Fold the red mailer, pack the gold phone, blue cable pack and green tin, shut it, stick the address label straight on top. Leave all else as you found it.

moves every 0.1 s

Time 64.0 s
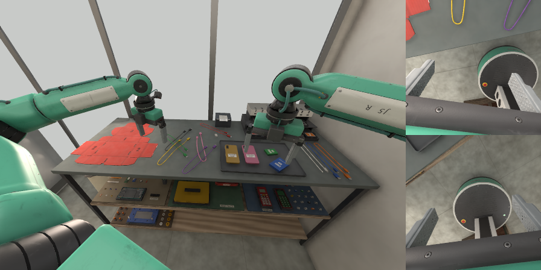C535 R551573327500600500591500458110e626532274 L450581362500600499590499457110e371542317

R500499498 L500499499
B501503502
B502510507
R500500500 L500499499 B503520514
B505530522
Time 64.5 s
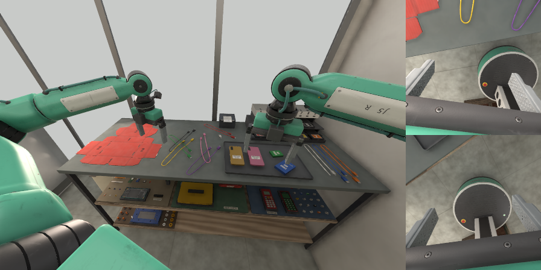C535 R550573327500600500591500458110e626532273 L450581362500600499591500457110e371543318

B507540529
B508548534
B508555539
B509561544
B509566548
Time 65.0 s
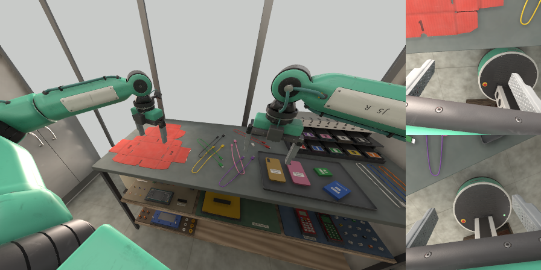C535 R550573327500600499591500458110e629532270 L450581362500600499590499457110e375543317

B510568549
B510570550
B510570550
B509568549
B509564547
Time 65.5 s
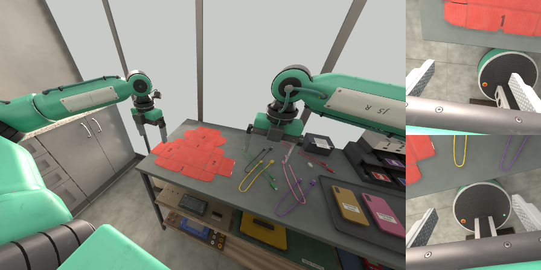C535 R551573327500600499591499458110e630532270 L450581362501600499590499457110e375543316

B509559543
B508553538
R502499498 B507545532
B506537527
B505527520
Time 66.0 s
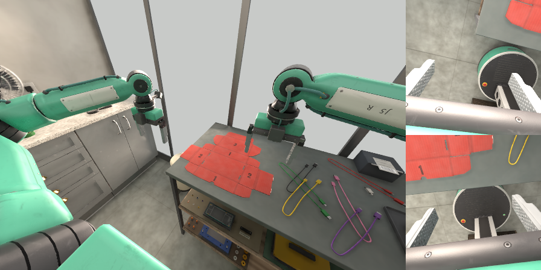C535 R551573327500600499591499458110e629532272 L451581362501600499590499457110e374542317

B503517513
B501508506
hold
hold
hold
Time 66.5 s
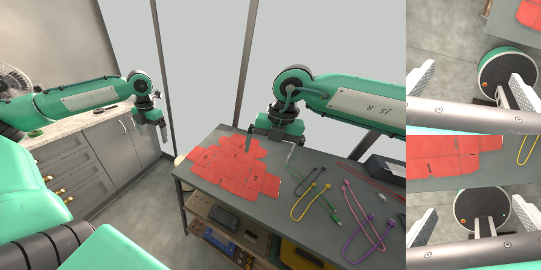C535 R551573327500600500591500458110e626532274 L450581362500600499590499457110e371542317

hold
hold
R500499498500500501500
R498500496499500502500
R493501495498501505500e500500500
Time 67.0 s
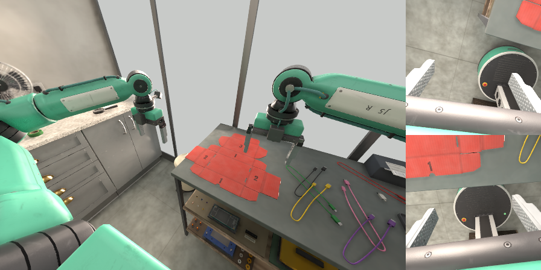C535 R550574327498600498591501458110e626532274 L450581362501600499590499457110e371542317

R487501494497502508500e500500500
R483501492497503510500e501500499
R478501490495503512500e501501500
R474499488494504515500e501500499
R470497488492506518500e502502499
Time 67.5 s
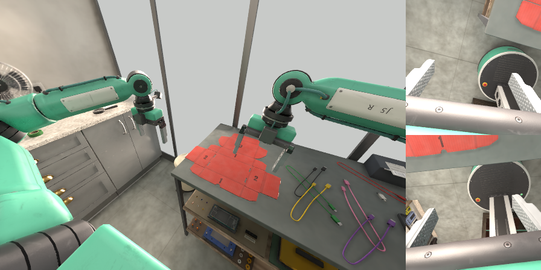C535 R539574322477597490586516452110e627532274 L450581362501600499590499457110e371542317

R468495487491508520500e502503499
R465490487489509522500e503504499
R463485488488511523500e503502498
R463480491486514525500e503502498
R464475495484517526500e504502497
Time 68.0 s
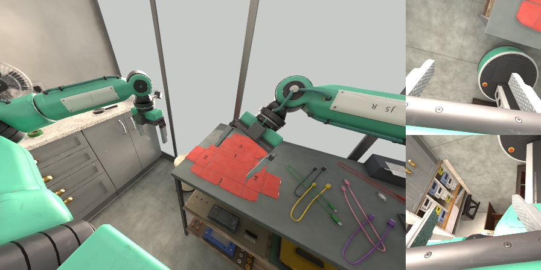C535 R520567317438575480563533430110e628532272 L450581362501600499590499457110e371543317

R466470501482519527500e504503497
R469467507480522527500e503503498
R474464515477524527500e503503498
R481464524475527526500e504503497
R489466533473529525500e505504497
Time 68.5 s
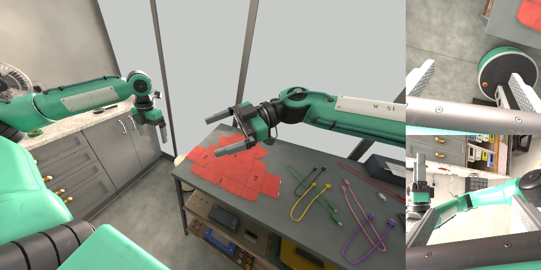C535 R506550325405531493512515402110e630532271 L450581362501600499590499457110e371542317

R498471540471531524500e505504497
R508478547469532523500e505503496
R517489552467534521500e505504496
R526501554465535519500e504504497
R534514552463535517500e504504497
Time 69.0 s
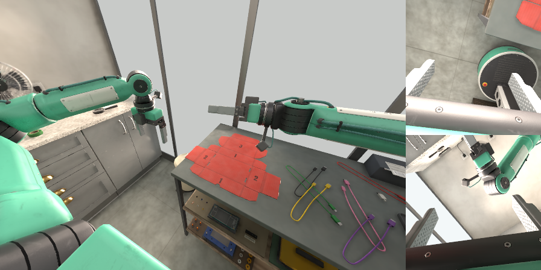C535 R513544352409506542460453421110e632533268 L450581362501600499590499457110e371542317

R541527548461535515500
R546539540460535513500
R548550530459534511500e504503497
R549558517459533510500e504505498
R548565503457532508500e503504498
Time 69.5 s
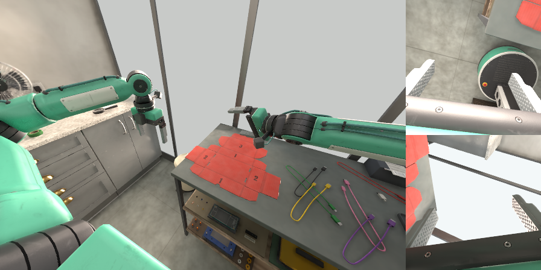C535 R536569369444537574450413505110e635534266 L450581362501600499590499457110e371543317

R546566490457532506500e502501498
R542566477457530505500e500501500
R536560468458529504500e500501501
R530552461460528503500e498501503
R524542460463527502500e496503506
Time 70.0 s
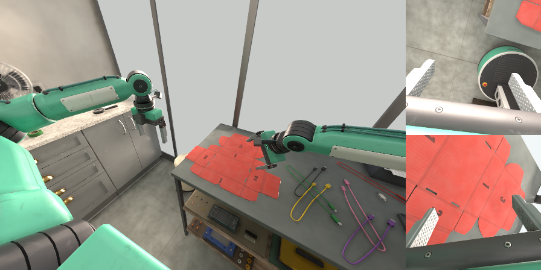C535 R556601355474583549482446582110e636535265 L450581362501600499590499457110e371542317

R518531463467527501500e495504508
R513521468471527500500e492504511
R510512474476526498500e492504511
R507506480480524497500e491508513
R505502485485521496500e492508512
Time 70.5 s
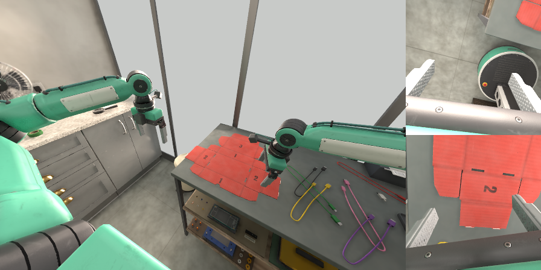C535 R562609342491599514525489596110e633537270 L450581362501600499590499457110e371543317

R504500490488518496500e492506511
R502499493491516496500e492504510
R501498494493513497500e493503508
R502498495495510497500e495503506
R502498496497508498500e496503505
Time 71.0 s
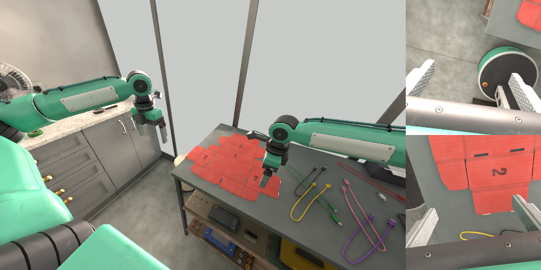C535 R563609339499600501547499588110e630539273 L450581362501600499590499457110e371543317

R501499497498505498500e497503504
R500499498499503499500
hold
hold
R501499498
hold
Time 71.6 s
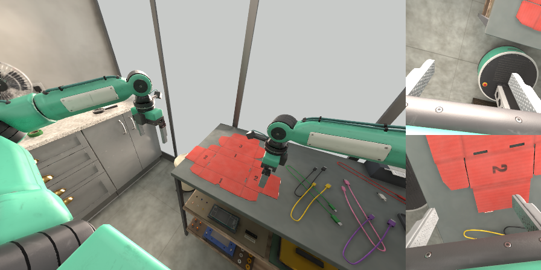C535 R563609338500600500551500586110e629539274 L450581362501600499590499457110e371542317

hold
hold
R501499498
R501498498
hold
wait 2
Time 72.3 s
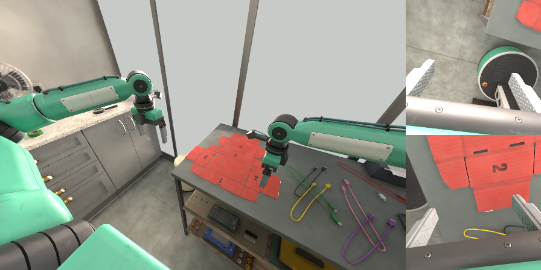C535 R563609338500600500551500586110e629539274 L450581362501600499590499457110e371542317

L510505502500510500500
L520510505500521500500
L524513507500525500500
L524514507501525500500
L523514507501525500500e519489516
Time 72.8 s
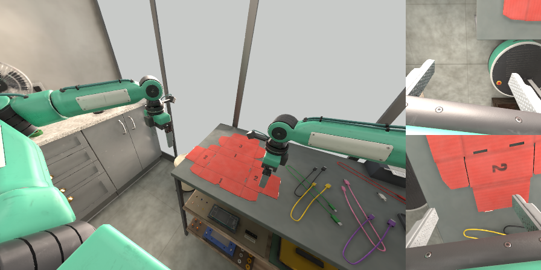C535 R563609338500600500551500586110e629539274 L459587365500600499572499431110e376539323

L523513507500526500500
R500499498 L523513507500525500500
L524514506500525500500
L524513507501525500500
L524513507501525500500e522495516
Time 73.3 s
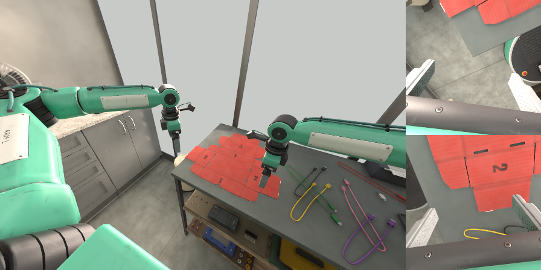C535 R563609338500600500551500586110e629539274 L471594370500600499533499406110e387536331

L523513507500525500500e523496516
L523513507500525500500e523499516
L523514506500525499500e523500515
L523514506501525499500
L523513507501525500500
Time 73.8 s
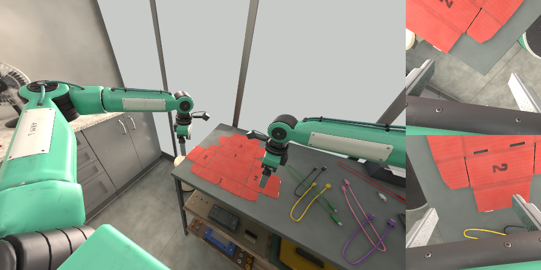C535 R563609338500600500551500586110e629539274 L483602374500600499488499401110e398535339

L524513507501525500500
L524513507500525500500
L521512506500523500500e524502512
L514507504500515500500e516502508
Le506501503
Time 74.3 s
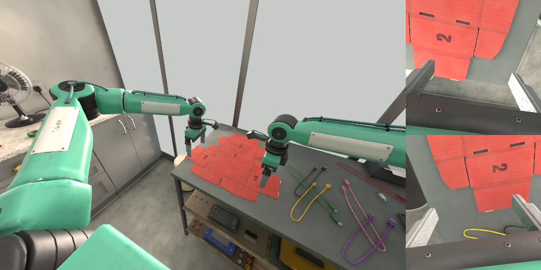C535 R563609338500600500551500586110e629539274 L494609378500600499450499413110e409536345

hold
hold
L500499499501500500500
hold
R501509495499499500460 L496508498500501501460
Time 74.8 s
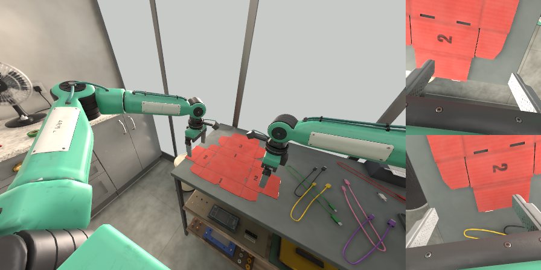C535 R563608338500600500551500586110e629539274 L494609378500600500449500414110e409536345

R502525487499497499460 L487523496500502502460
R502538481498496498460 L481536495501503502460
R501542480498496498460e503517501 L479540495501504503460e493515501
R501540482498496498460 L481538496501504503460e496512501
R501534486499497499467 L486533496501503502465
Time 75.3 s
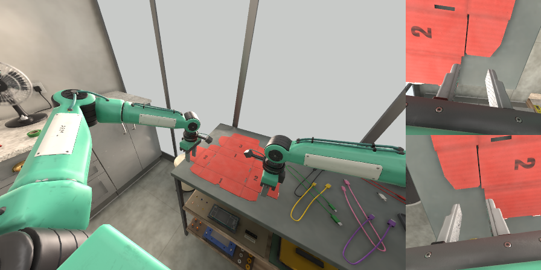C535 R564627330503600497545501589029e631547274 L485626377495600501445498417030e405543345

R501529490 L492528496
R500524496500499500500 L497523498
R500517499 L500516498
L501507499
hold
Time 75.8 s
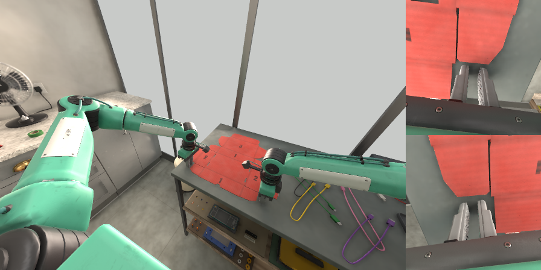C534 R564636329504600497544501590014e631552276 L483636377495600503444499417015e405547347

R500506499
hold
R497505501 L503503497
R492502503 L508501495
R490501504 L510500494499501500500
R492501503
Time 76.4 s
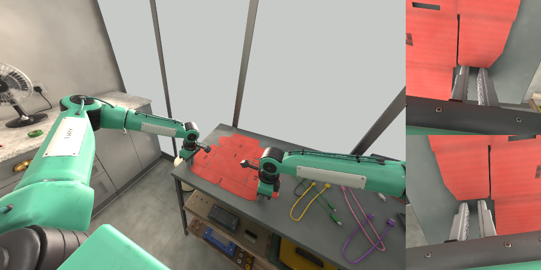C535 R562636330504600496544501590014e629552277 L485635376494600502444499417014e406547347

R496499501503500499500 L503499497503500497500
R497497501510500496500e497490501 L503496497509500493500e488498494
R496495500513504494500 L503494496511497492500e484497492
R495494500510511496500 L502494496508489493500e491499495
R495493500505511501500 L503493496502488495500
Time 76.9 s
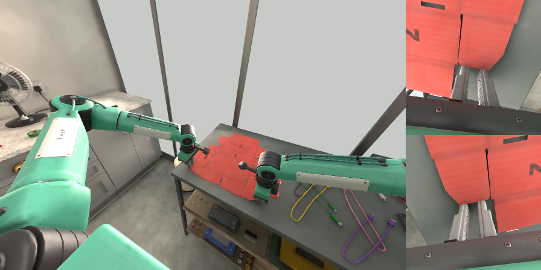C535 R562635329513599508550487585014e628548278 L485634376501599515450514414014e401546344

R496491501502505506500 L505491496495495496500
R495487503500500510500 L508487494491501496500
R492483505499497511500 L511483493490503496500
R487481507498496511500 L515481491490504497500
R483482509498496511500 L518483489490504498500
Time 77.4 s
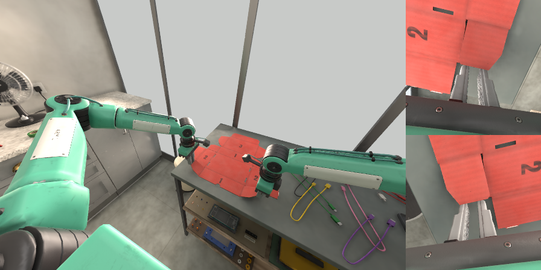C535 R559628331500600506553495585014e632548274 L487627375506600503452505412014e400545344

R478489513499497509500 L523489486492503497500
R476496517501498507500 L527496485494502496500
R472499518503499506500e485507515 L530499483496501495500e519500509
R470502518504500506500e483508516 L532502481497500494500e520500509
R469508516504501506500e483512516 L531507480497500494500e519504509
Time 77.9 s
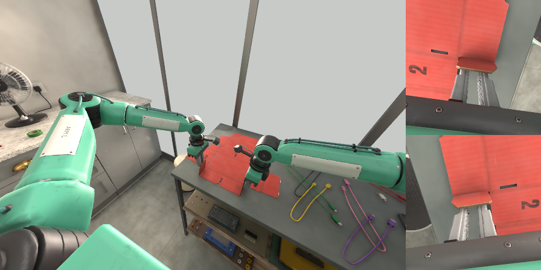C535 R546626339487599507550500587014e626551280 L501625367512599493449500414014e408544347

R473515514503500505500e485517515 L527515482497500495500e518511509
R480519511502500504500e486517512 L520519486498500496500e516512508
R488520507 L513520491e513510506
R494515502 L506515495
R499507500501500500500 L503506497
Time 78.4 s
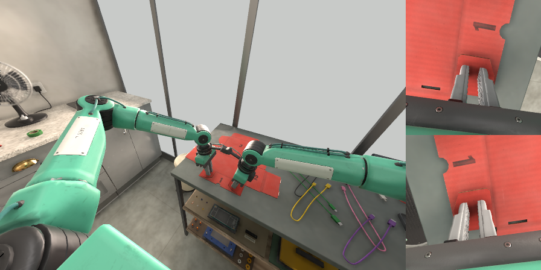C535 R537634344482598510550501586014e620558285 L510633362517598490449500414015e414548350

L502505497
hold
R499505499
R499493499500500500500 L502493497
R499471500 L503471497499500500500
R502452502499500499500 L502452502501500501500e499479496
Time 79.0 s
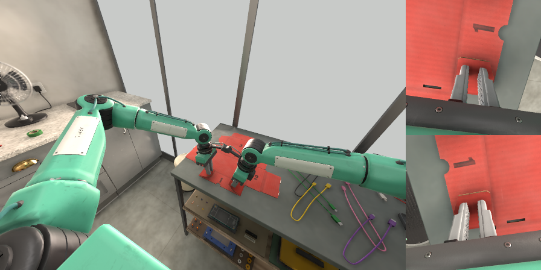C535 R537629344483598510550500586014e619555284 L510629361517598490449500414014e414546349

R509447503498500497500 L501447509502500503500e502474496
R522462508498500495500 L500461522503500505500
R538483517497500495500 L499483541503500506500
R550499523496500495500e505499496 L498499553503500506500
R553506524496500494500 L498506556503500506500
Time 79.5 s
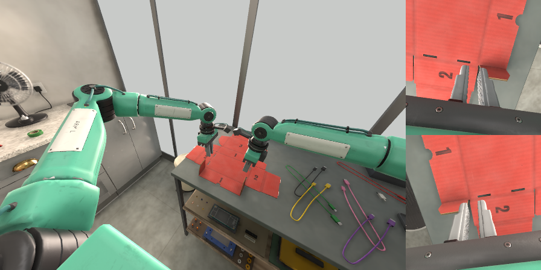C535 R551614352490599505550501586014e621547283 L510614377509599494449500414014e419540350

R551509522497499494500 L497509555504500506500e527504508
R549514519497498494500 L496514552504502506500e530509509
R548520519497497495500 L496519551504503506500e532513509
R546524519497497495500 L496525550503504505500e534518509
R543527518497497496500 L496527547503503505500
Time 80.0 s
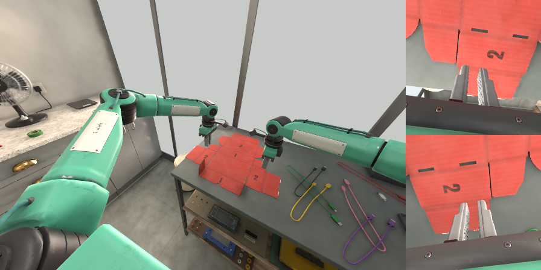C535 R576623364499600499547501588014e621552283 L508622405499600499446498416014e433545354

R539527516497497496500 L496528541503503505500
R528527511498497496500 L498527529503503503500
R512525504 L500526513
R501519500 L500520502
L500509498
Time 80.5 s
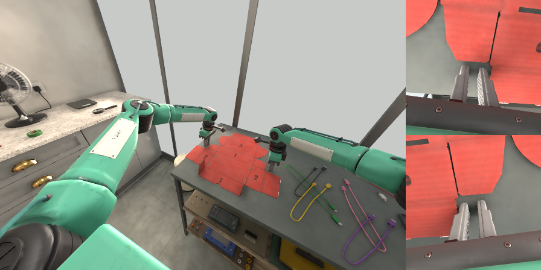C535 R588636369504600496544502590014e618560286 L507635418495600501443498418015e443554356

R499506499
hold
hold
R495503503e491502506 L507502498
R491501507e486500509 L513500497
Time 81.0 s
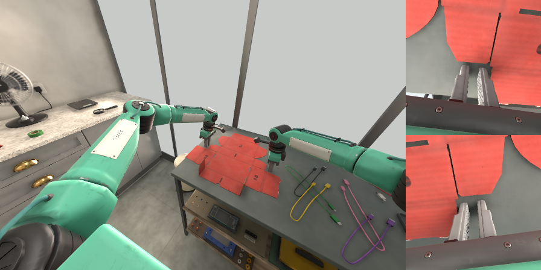C535 R587636371505600496544501590014e618561287 L508635418495600502443499418014e444555357

R491501507e487502509 L513500497
R494500503501500500500 L505500498501499500500
R496498501507500497500 L502497498506500496500
R496496501513500495500 L503495498511500492500e479488498
R495494500513507495500 L502494496511493492500
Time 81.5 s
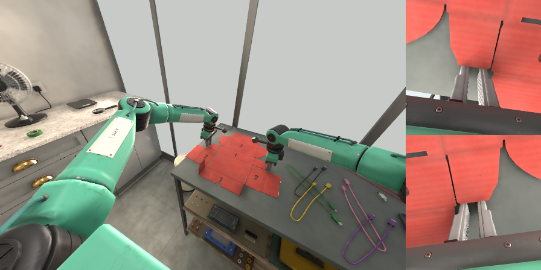C535 R586635371510599506545490589014e618558286 L510634418500599512446511417014e441552356

R495494499508513498500 L503493494506487494500
R495492499503509503500 L504492495499491496500
R494489501500502508500 L506490496493498496500
R491485504499498511500 L509486494490502496500
R488482505499497512500 L512483492490503496500
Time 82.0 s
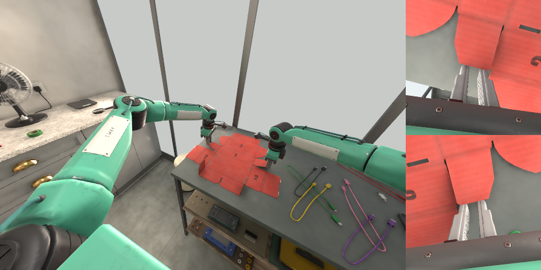C535 R585630372503600507554492584014e620556284 L511629417505600506454508412014e438550356

R484481507498496511500 L516483489490504497500
R480485510498496509500 L520486487490504498500
R474492512500497508500e483505513 L525493483493503497500
R470499514502499506500e482506512 L527499481496501496500
R467502516503500506500e479509514 L530503479497500495500
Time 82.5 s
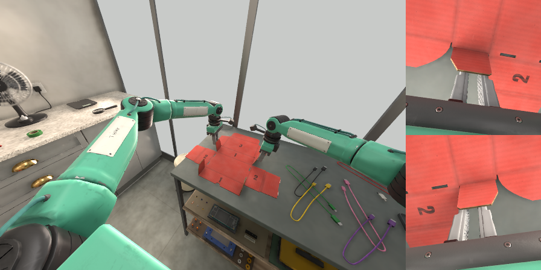C535 R573625378489599506550500587014e615558288 L522625410510599494450500414014e444551356

R467504516503500506500e478512514 L531504479496500494500e514507500
R471511515504500506500e479516512 L528511481497500494500e516511502
R476517513503500505500 L524517484497500495500e514514501
R484521508 L517521488
R491519505501499501500 L511518493
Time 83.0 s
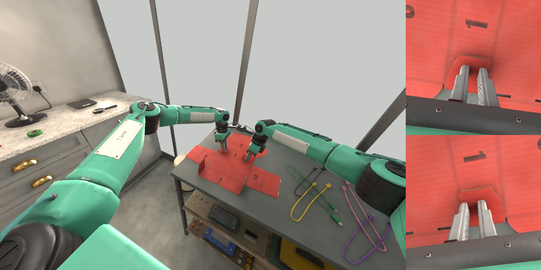C535 R561633385482598510550501587014e606564293 L534632402517598489450499414014e449555356

R503511505501496500500 L510511496500496499500
R512506507501492500500 L512505498500493499500
R516506511500491501500 L516506498500491500500
R517506511500491501500 L517506498500491500500
R511506506500494500500 L513505497499494499500
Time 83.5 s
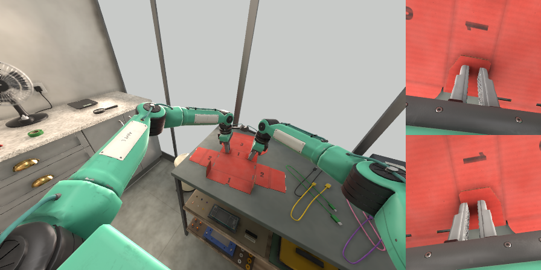C535 R568633390481598507538500592014e602568296 L539633404518598493462500408014e454557357

L507505497
hold
hold
R499490500 L504484498500501500500e503491499
R499474501500500500500 L504463497e500479498
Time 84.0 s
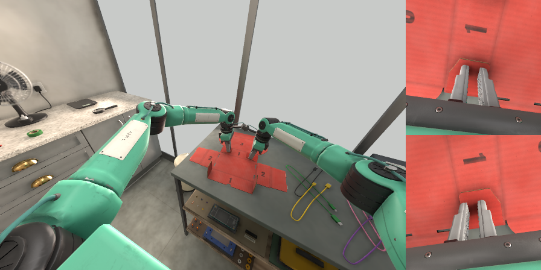C535 R567631390481598507537501593014e600567295 L540629403518598492462500408014e455555356

R498460500500501499500 L501448494501500502500e498472497
R496458495 L497451486502500503540e497473497
R494465488 L497470470503501505540e494478497
R494475481501500501500 L498492456502500506540e493483497
R491489473501500503500 L499506448502499506540e493487497
